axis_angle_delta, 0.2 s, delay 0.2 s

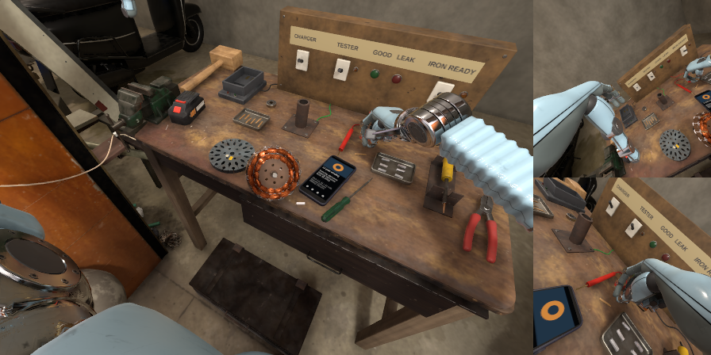R 714 40 799, -2 -1 -100, 91 42 -2, 0, tips 17 87 123, 26 94 127, 7 93 126, -10 63 61, -22 62 54. L 459 385 1132, 0 0 -100, -100 0 0, 108, tips 16 -23 126, 25 -155 127, 6 -155 127, -11 -156 122, -28 -156 103. Camera 156 39 1223, 56 32 -76, 50 -87 0

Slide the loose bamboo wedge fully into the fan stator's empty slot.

right position: 0.0 0.0 0.5; gripper: 1.5; thumb: 0.0 -1.3 0.2; index: 0.0 1.1 0.1; middle: -0.1 1.3 0.2; ring: 0.0 0.0 1.0; little: 0.1 -0.1 0.8
left position: 0.0 0.0 0.0
